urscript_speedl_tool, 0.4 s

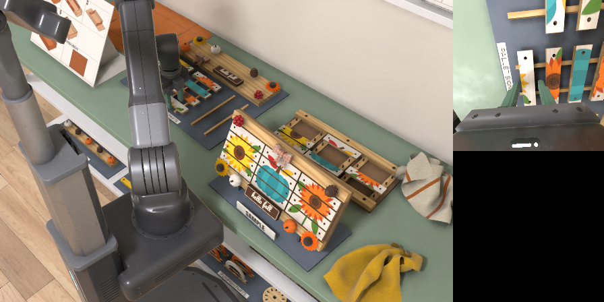R -199 1199 1352, 1 100 0, 72 0 69, 40. Base. Camera 1229, -1 73 68, 100 2 0

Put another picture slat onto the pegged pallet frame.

speedl(in_tool([0.000, 0.002, 0.000, 0.00, 0.00, 0.00]), a=5)
rq_move(255)
set_base([0.000, 0.000, 0.000])
